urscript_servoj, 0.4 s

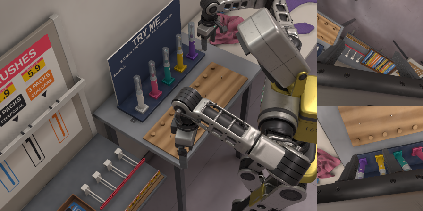R joints 91 78 -79 114 95 -101 58, 372 -359 233, 1 -1 -100, 37 93 0, 55. L joints 11 138 16 100 143 -103 19, 292 340 476, 0 0 -100, 0 100 0, 110. Torso joints 426. Base. Camera 114 1000 1514, 23 -59 -77, -96 -27 -8
servoj([1.5856, 1.3609, -1.3732, 1.9857, 1.6507, -1.7596, 1.0085]) # right
rq_move(127) # right
servoj([0.1909, 2.4044, 0.2736, 1.7443, 2.4984, -1.8027, 0.3283]) # left
rq_move(0) # left
set_torso([0.426])
set_base([0.000, 0.000, 0.0000])

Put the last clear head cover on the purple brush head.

servoj([1.7158, 1.2931, -1.4005, 2.1457, 1.7739, -1.8053, 1.2561]) # right
servoj([0.1902, 2.4065, 0.2755, 1.7398, 2.5001, -1.8054, 0.3271]) # left
set_torso([0.424])
set_base([0.000, 0.000, 0.0002])
